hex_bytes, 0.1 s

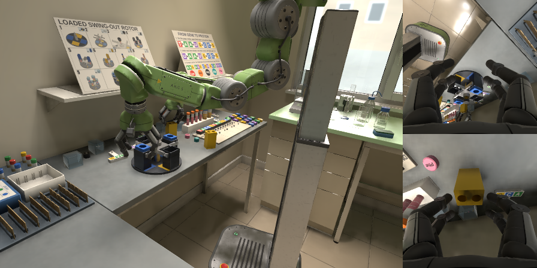R -142 429 1309, -20 94 28, -81 0 -58, 64, tips 19 -40 146, 18 40 146, -18 40 147, -18 -40 146. L -173 341 720, -1 97 24, -100 -1 0, 58, tips 18 37 146, 18 -37 147, -18 -37 146, -18 36 146. Base. Camera 527, 2 35 94, 100 -7 0

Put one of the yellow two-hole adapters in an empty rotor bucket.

8008008008008008007DE8008008008008008008008008008008008008008008008008008008B1800800800800800800800800800800800800800800800
